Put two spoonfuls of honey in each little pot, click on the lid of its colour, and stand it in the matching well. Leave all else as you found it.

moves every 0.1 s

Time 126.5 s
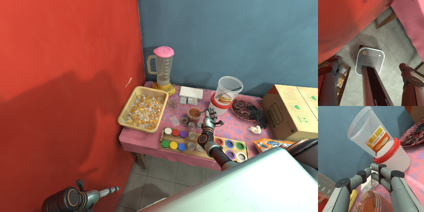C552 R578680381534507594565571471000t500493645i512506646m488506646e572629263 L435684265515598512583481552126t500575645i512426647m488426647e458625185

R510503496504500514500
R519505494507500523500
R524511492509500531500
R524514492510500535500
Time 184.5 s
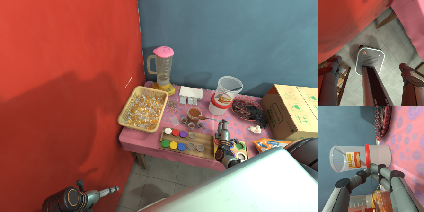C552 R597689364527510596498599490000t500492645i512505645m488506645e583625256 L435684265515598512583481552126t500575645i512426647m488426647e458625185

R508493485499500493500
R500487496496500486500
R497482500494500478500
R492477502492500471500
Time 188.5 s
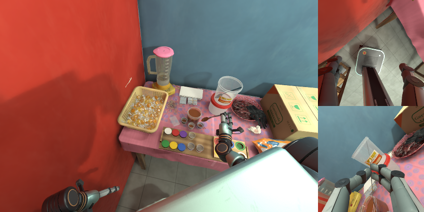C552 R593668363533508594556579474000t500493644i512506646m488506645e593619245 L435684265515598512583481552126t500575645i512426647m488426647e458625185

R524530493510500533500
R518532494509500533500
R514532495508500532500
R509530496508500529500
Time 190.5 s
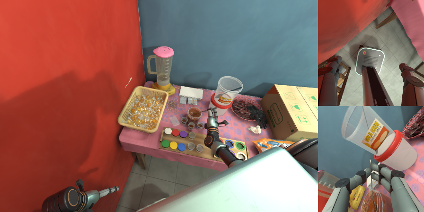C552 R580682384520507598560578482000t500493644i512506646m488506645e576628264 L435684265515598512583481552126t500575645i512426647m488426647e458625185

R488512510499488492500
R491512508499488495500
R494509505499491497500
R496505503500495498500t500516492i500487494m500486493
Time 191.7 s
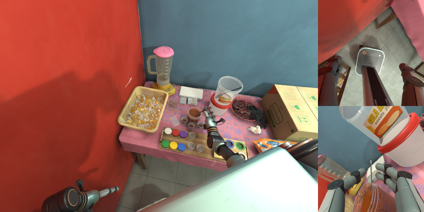C552 R575687387504507600567573492020t500480645i512518646m488517646e574627272 L435684265515598512583481552126t500575645i512426647m488426647e458625185

hold
Rt500498500
hold
hold
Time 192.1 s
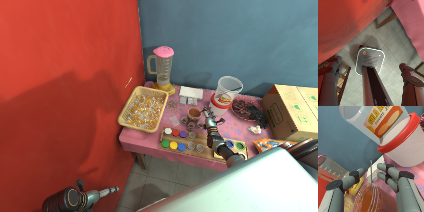C552 R575687387504507600567573492028t500477645i512522646m488522647e574627272 L435684265515598512583481552126t500575645i512426647m488426647e458625185

hold
R499498492
R498497483
R494494472499498498500
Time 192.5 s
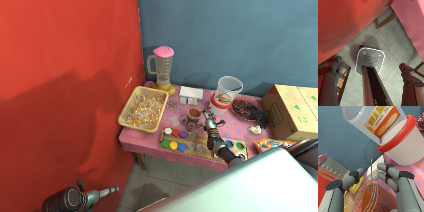C552 R575686383504508600568573492028t500477645i512522646m488522647e576627268 L435684265515598512583481552126t500575645i512426647m488426647e458625185

R489491465497496496500t500495500i500505500m500505500
R482489465494491493500t500487500i500514500m500513500
R475488470491485489500t500485500i500516500m500516500
R471492478489481486500
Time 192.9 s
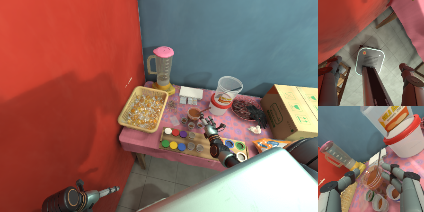C552 R566683370490519598577563496053t500464645i512534646m488534647e584625253 L435684265515598512583481552126t500575645i512426647m488426647e458625185

R470497484488479484500
R470501487488478483500
R470503485489478482500
R470505482489478481500
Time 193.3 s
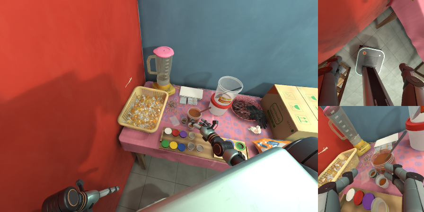C552 R553685363469540586590542513060t500461645i512538646m488538647e592620248 L435684265515598512583481552126t500575645i512426647m488426647e458625185

R471506481490479480500
R473508480491479480500
R475510481491480480500
R476512482491479479500
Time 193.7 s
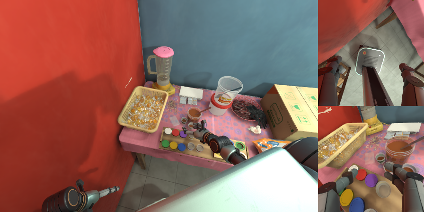C552 R542689355461561569592518536060t500461645i512538646m488538647e592620248 L435684265515598512583481552126t500575645i512426647m488426647e458625185

R479512484492480479500
R481512486492480478500
R482512487491481478500
R482511489491480478500
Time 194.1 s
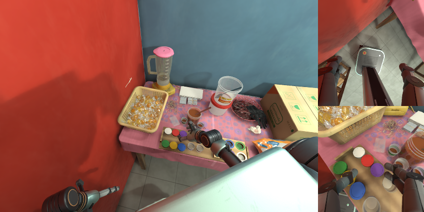C552 R534695349467580549580496560060t500461645i512538646m488538647e584624250 L435684265515598512583481552126t500575645i512426647m488426647e458625185

R482510490490480479500
R480507491489480480500
R478503491489480481500
R475498491487480481500
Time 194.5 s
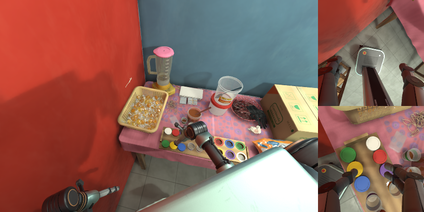C552 R526698345480594528555487582060t500461645i512538646m488538647e569630255 L435684265515598512583481552126t500575645i512426647m488426647e458625185

R473493490486480482500
R470485490485479484500
R470483489485480487500
R471494492488486491500
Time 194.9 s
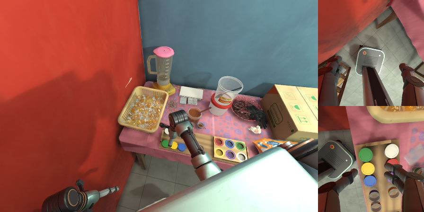C552 R514693341496600505528496596060t500461645i512538646m488538647e548632263 L435684265515598512583481552126t500575645i512426647m488426647e459625185

R474508496492491494500
R481514499
R489513500
R496508500
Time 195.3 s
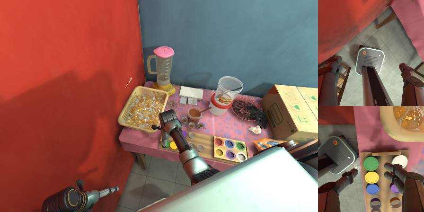C552 R507699340500600500522500598060t500461645i512538646m488538647e538631267 L435684265515598512583481552126t500575645i512426647m488426647e459625185

R499503499500500500500
hold
hold
hold
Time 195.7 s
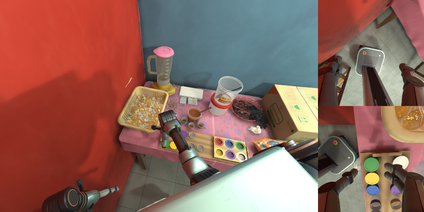C552 R507699340500600500522500598060t500461645i512538646m488538647e538630268 L435684265515598512583481552126t500575645i512426647m488426647e459625185

R501504499
R501510499
R501518498
R501523498
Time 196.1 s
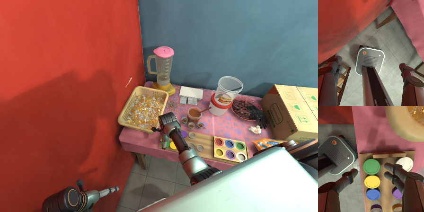C552 R507705340500600499522500598060t500461645i512538646m488538647e538630269 L435684265515598512583481552126t500575645i512426647m488426647e458625185

R501520499
R501513499t500504500i500496500m500496500
R500506499t500505500i500495500m500495500
R500503499m500495500
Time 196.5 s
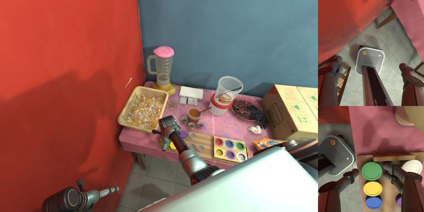C552 R507710340500600500522500598054t500464645i512535646m488535647e538630270 L435684265515598512583481552126t500575645i512426647m488426647e458625185

Rt500505500i500495500m500495500
Rt500505500i500495500m500495500
Rm500495500
Rt500504500i500495500m500495500
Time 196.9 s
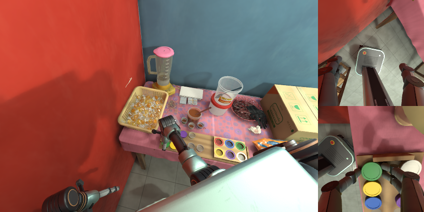C552 R507710340500600500522500598046t500469645i512531646m488533647e538630270 L435684265515598512583481552126t500575645i512426647m488426647e458625185

Rt500499500i500501500m500495500
Rt500499500i500501500m500495500
Rt500505499i500497499m500497499
Rt500517496i500487498m500489498
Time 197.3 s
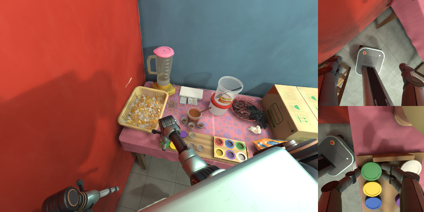C552 R507710340500600500522500598045t500468645i512531646m488531647e538630270 L435684265515598512583481552126t500575645i512426647m488426647e458625185

R501500498t500527491i500480495m500481495
Rt500529489i500478494m500477494
R501499499i500477493m500476493
R501494499t500528489
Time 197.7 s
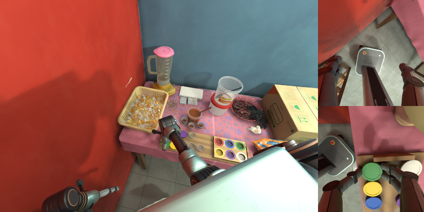C552 R507710340500600500522500598040t500472645i512528646m488530646e538630270 L435684265515598512583481552126t500575645i512426647m488426647e459625185

R501486499
R500473499
R502463502500499500500
R510466513500496500500
